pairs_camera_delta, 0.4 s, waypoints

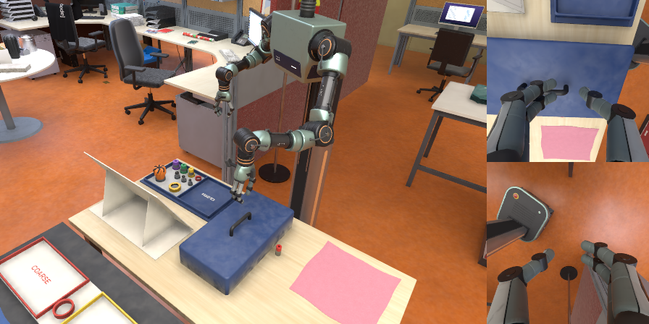R -112 -273 1932, -4 83 55, -90 -27 35, 40, tips 0 -29 146, 12 28 147, -12 28 147. L 1 124 1248, -4 83 55, 61 -42 67, 34, tips 0 26 145, 12 -25 146, -12 -25 146. Base. Camera 966, 4 -84 -55

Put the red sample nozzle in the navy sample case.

R: position x=+0 y=+0 z=-1 grip=+1 thumb thumb_x=+0 thumb_y=+0 thumb_z=+0 index index_x=+0 index_y=+0 index_z=+0 middle middle_x=+0 middle_y=+0 middle_z=+0 | L: position x=+0 y=+1 z=+0 rotation rx=-0.1 ry=+0.0 rz=+0.0 grip=+1 thumb thumb_x=+0 thumb_y=+0 thumb_z=+0 index index_x=+0 index_y=+0 index_z=+0 middle middle_x=+0 middle_y=+0 middle_z=+0 | base forward=-10 left=+86 turn_left=+6.4
